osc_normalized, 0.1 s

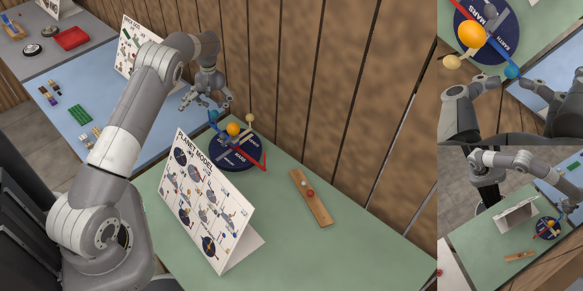R 500 561 947, 0 0 -100, -91 42 0, 33, tips 0 -29 158, 30 125 157, 0 27 160, -30 123 159. Base. Camera 267 -456 1881, 15 65 -75, 94 -32 -9

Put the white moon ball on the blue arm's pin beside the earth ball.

[0.031, -0.112, 0.027, -0.001, 0.000, 0.007, 0.66, 0.000, 0.000, 0.000, 0.000, 0.000, 0.000, 0.000, -0.008, 0.000, 0.000, 0.000, 0.000, 0.000, 0.000, 0.000]
